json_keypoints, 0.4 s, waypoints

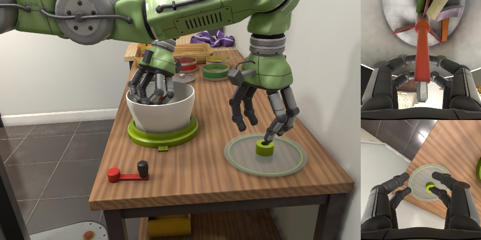R 566 -409 117, 0 1 -100, -38 93 1, 46, tips 18 -31 147, 18 31 147, -18 31 146, -18 -31 146. L 385 -156 94, -43 -25 -87, 51 -86 0, 8, tips 19 13 130, 18 -10 131, -18 -7 130, -18 7 130. Base. Camera 264 -887 410, 25 86 -44, 95 -30 -5
{"right": {"points": [566.7, -409.6, 237.5, 578.7, -439.6, 117.3, 553.8, -378.4, 117.7], "thumb": [18.4, -31.2, 146.5], "index": [18.4, 30.9, 146.6], "middle": [-18.4, 30.5, 146.2], "ring": [-18.4, -30.5, 146.2]}, "left": {"points": [436.5, -125.7, 197.8, 391.7, -168.0, 93.9, 377.5, -144.2, 94.1], "thumb": [18.7, 13.5, 130.4], "index": [18.4, -10.2, 130.9], "middle": [-18.4, -7.5, 130.3], "ring": [-18.4, 7.2, 130.1]}, "base": [0.0, 0.0, 0.000]}

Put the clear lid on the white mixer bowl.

{"right": {"points": [621.8, -340.5, 210.5, 639.1, -368.9, 90.6, 605.4, -312.2, 90.4], "thumb": [18.4, -31.3, 146.5], "index": [18.4, 30.6, 146.5], "middle": [-18.4, 30.2, 146.2], "ring": [-18.4, -30.2, 146.2]}, "left": {"points": [436.5, -125.6, 278.9, 395.6, -174.5, 175.0, 373.6, -137.5, 175.2], "thumb": [18.7, 19.4, 130.1], "index": [18.4, -19.2, 130.8], "middle": [-18.4, -19.0, 130.9], "ring": [-18.4, 18.8, 130.8]}}
